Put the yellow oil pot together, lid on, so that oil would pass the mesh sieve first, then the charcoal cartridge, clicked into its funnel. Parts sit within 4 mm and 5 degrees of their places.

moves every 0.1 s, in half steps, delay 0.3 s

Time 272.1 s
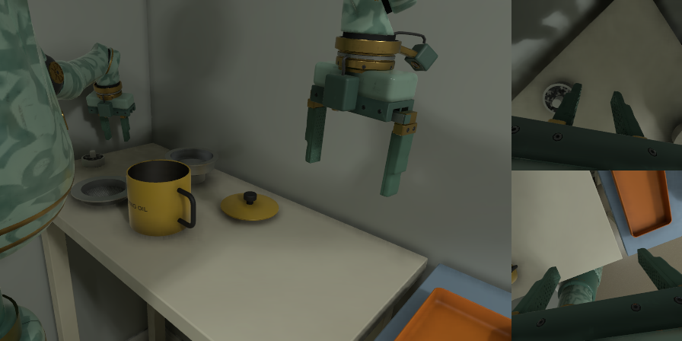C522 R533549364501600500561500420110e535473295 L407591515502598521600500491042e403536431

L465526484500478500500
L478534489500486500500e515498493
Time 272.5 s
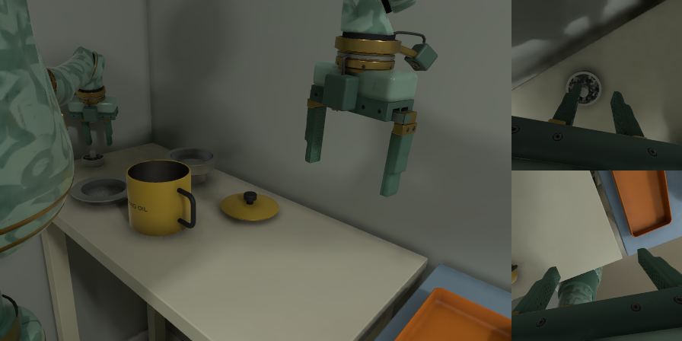C522 R533549364501600500561500420110e535473295 L396594510497598521599500514042e402539426

L500516500
hold
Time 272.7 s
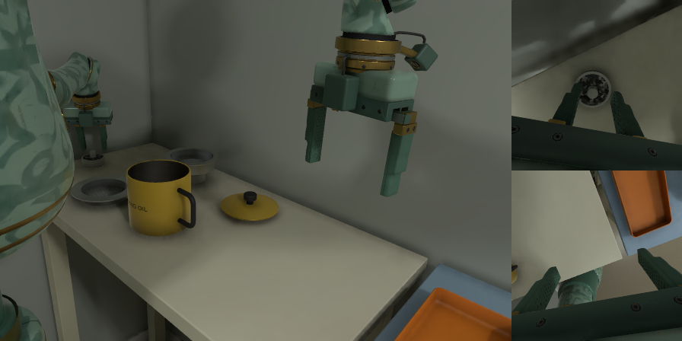C522 R533549364501600500561500420110e535473294 L394597509496598520598500519042e402539425

hold
L498498499500498500460
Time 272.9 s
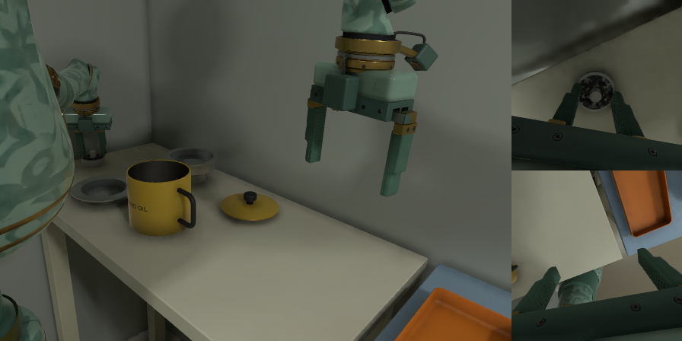C522 R533549364501600500561500420110e535473295 L393601508496598520598500520042e404538426

L500500500500498500460
L500500500500500500463
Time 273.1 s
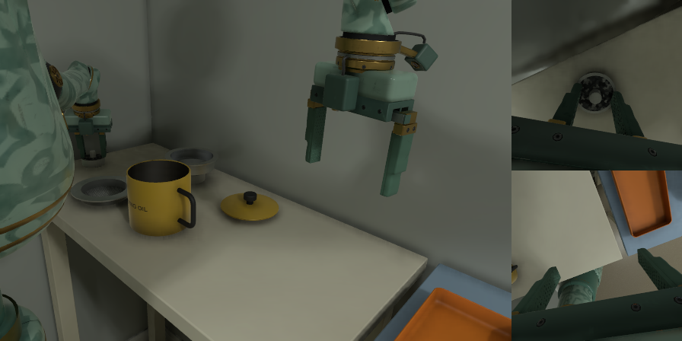C522 R533549364501600500561500420110e535473295 L393601508496598520598500520042e405538426

hold
hold
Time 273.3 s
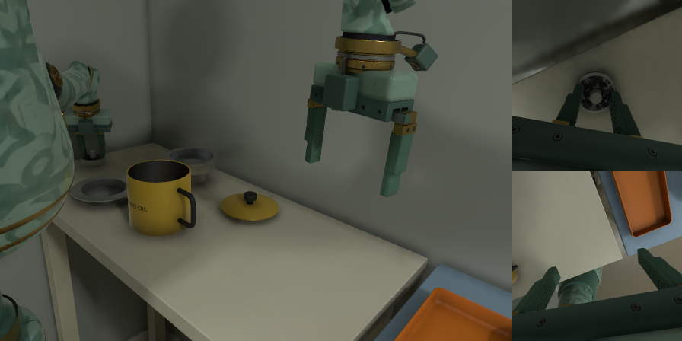C522 R533549364501600500561500420110e535473295 L393601508496598520598500520021e405538426

hold
L503482500
L512466497500504500500
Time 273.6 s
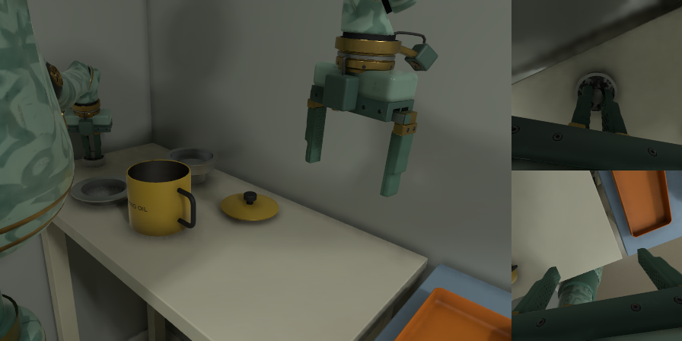C522 R533549364501600500561500420110e535473295 L393601508496598520598500520014e405538426

L543452489500516500500
L573450482500526500500
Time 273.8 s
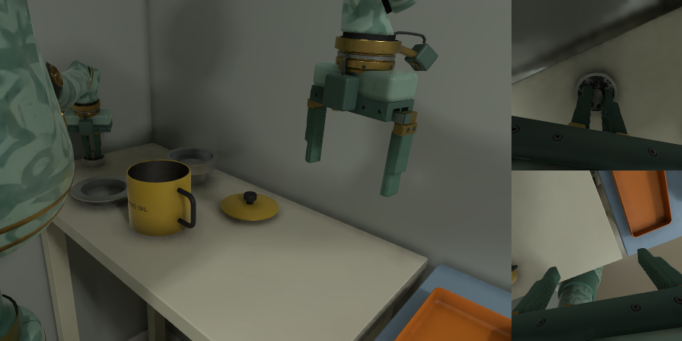C522 R533549364501600500561500420110e535473295 L393601508496598520598500520014e405538426

L597454477500532500500
L606460474498534499500e534496478
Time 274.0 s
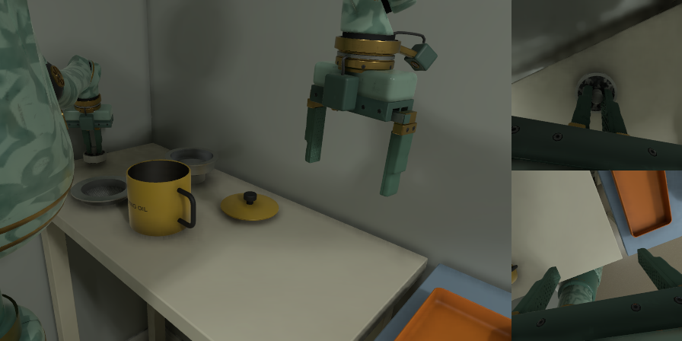C522 R533549364501600500561500420110e535473295 L395597508496598520598500518014e406538425

L608464475498536499500e531494481
L606466474498538499500e532490484
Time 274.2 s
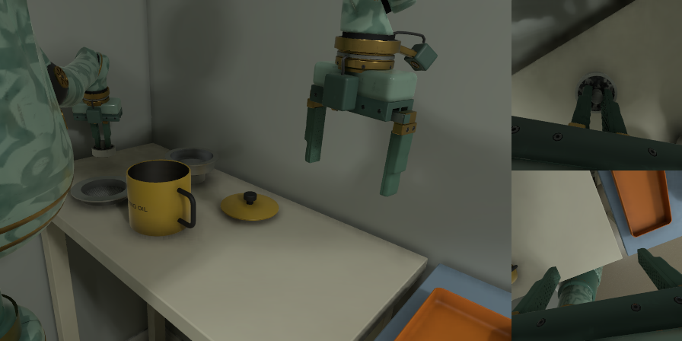C522 R533549364501600500561500420110e535473295 L404592506498598521600500507014e409538422

L609468474498538499500e535486486
L610472472500538500500e534484488
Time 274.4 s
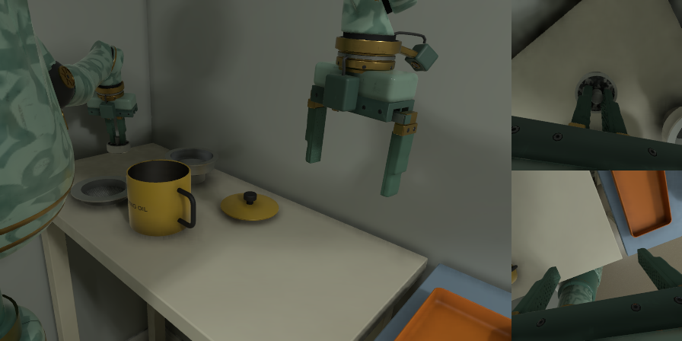C522 R533549364501600500561500420110e535473295 L415588503501598520600500495014e413537420

L610478472500538500500e534484491
L610484472498538499500e535482493
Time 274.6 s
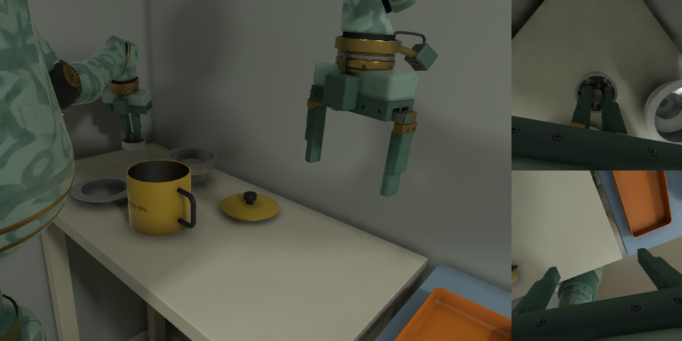C522 R533549364501600500561500420110e535473295 L427584501504598520598500481014e416536418

L609492471498538499500e533480499
L603496474500534497500e530480500
